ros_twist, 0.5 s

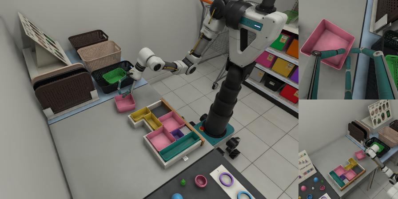R 629 -325 47, 54 -13 -83, -23 -97 0, 18, tips 0 -16 200, 14 8 199, -13 7 199. Base. Camera 938 467 829, -38 -60 -70, -84 54 0

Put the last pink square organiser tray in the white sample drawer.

twist: {linear: {x: 0.000, y: 0.000, z: 0.000}, angular: {x: 0.00, y: 0.00, z: 0.00}}
gripper: {position: 0.005}
thumb: {thumb_x: 0.000, thumb_y: 0.018, thumb_z: 0.000}
index: {index_x: -0.012, index_y: -0.006, index_z: 0.000}
middle: {middle_x: 0.013, middle_y: -0.008, middle_z: 0.002}
cmd_vel: {linear: {x: 0.000, y: 0.000}, angular: {z: 0.000}}
